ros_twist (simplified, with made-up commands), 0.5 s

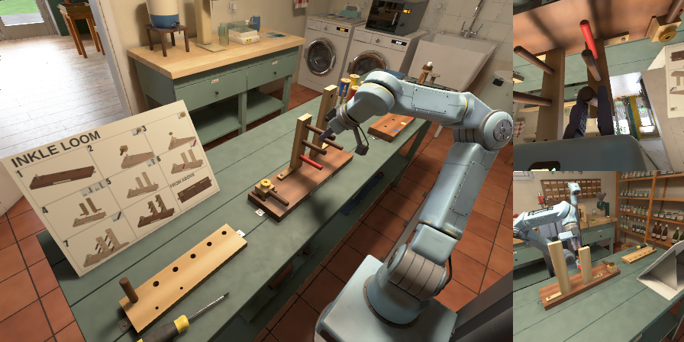R 431 -34 201, 53 0 -85, -1 100 -1, 14. Camera 140 576 601, 51 -57 -65, -72 -70 5

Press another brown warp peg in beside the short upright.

twist: {linear: {x: 0.011, y: 0.000, z: 0.001}, angular: {x: 0.00, y: 0.00, z: 0.00}}
gripper: {position: 0.000}
